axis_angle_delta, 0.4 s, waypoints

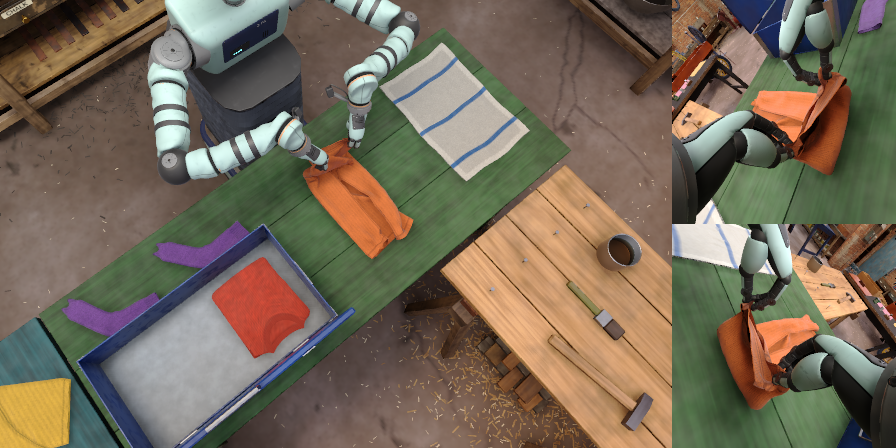R 510 -61 127, -21 0 -98, 86 47 -19, 0, tips 13 39 104, 17 53 104, 3 51 105. L 513 66 127, -21 0 -98, -86 47 18, 0, tips 13 -42 103, 18 -54 105, 4 -45 103. Base. Camera 1024 -416 1470, -23 20 -95, 61 79 2

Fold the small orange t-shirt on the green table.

right position: -0.2 0.0 0.1; rotation: -0.13 -0.99 -0.10 0.1; gripper: 0.0; thumb: 0.2 2.0 -1.0; index: -0.1 -1.1 -0.4; middle: 0.0 -0.8 -0.3
left position: -0.2 0.0 0.1; gripper: 0.0; thumb: 0.2 -1.7 -0.9; index: -0.1 1.2 -0.4; middle: 0.0 0.1 -0.1
base: 1.1 0.0 0.0
